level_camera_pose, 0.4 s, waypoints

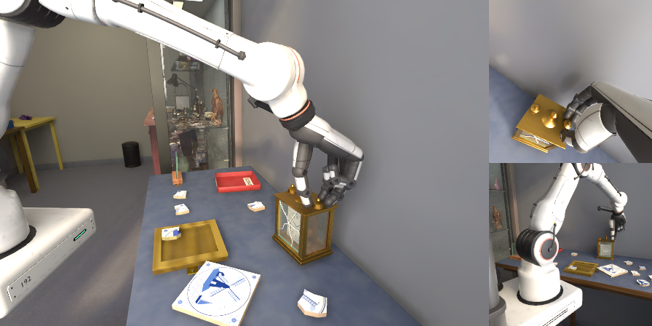R 160 240 513, -2 100 2, 94 1 35, 25, tips 22 43 177, 33 89 178, 8 89 177, -14 58 91, -30 56 82. Base. Camera 398, 0 30 96, 100 1 0
R540560378498600502594501535025t500500500i500500500m500500500r500500500l500500500 B500500500

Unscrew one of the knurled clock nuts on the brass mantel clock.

R540560378499600501600501501025m500501500r500499503l500500503
